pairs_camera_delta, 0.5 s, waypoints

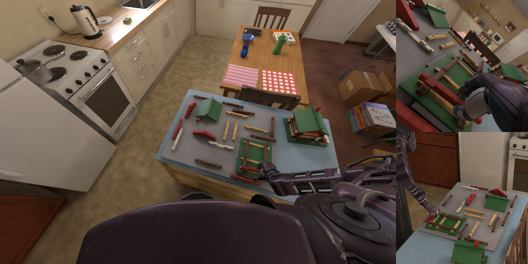R 323 202 690, 1 51 86, 29 -82 49, 13, tips 12 26 104, 20 51 105, 6 52 105, -8 36 47, -18 35 42. Base. Head -2 60. Camera 1586, 0 -50 -86

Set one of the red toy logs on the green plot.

position x=-2 y=+4 z=+9 rotation rx=-3.0 ry=-0.2 rz=+3.4 grip=-13 thumb thumb_x=+2 thumb_y=+14 thumb_z=-4 index index_x=-1 index_y=-8 index_z=-3 middle middle_x=+0 middle_y=-5 middle_z=-2 ring ring_x=+0 ring_y=-1 ring_z=+1 little little_x=+0 little_y=+0 little_z=+0 | base forward=+0 left=+0 turn_left=+0.1
